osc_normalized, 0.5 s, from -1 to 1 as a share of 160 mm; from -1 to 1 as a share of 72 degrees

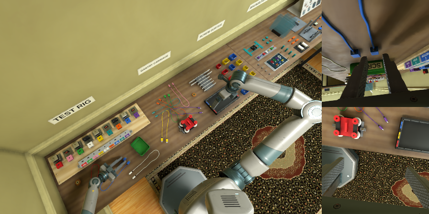R 439 -459 404, 0 0 -100, 0 -100 0, 128. L 568 290 35, 20 -79 -57, 97 25 0, 31. Base. Camera 297 123 1353, 32 -23 -92, -58 -81 0

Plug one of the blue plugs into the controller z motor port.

[0.000, 0.000, 0.000, 0.000, 0.000, 0.000, -1.00, 0.007, -0.030, -0.066, 0.000, 0.000, 0.000, 0.51, 0.000, 0.000, 0.000]
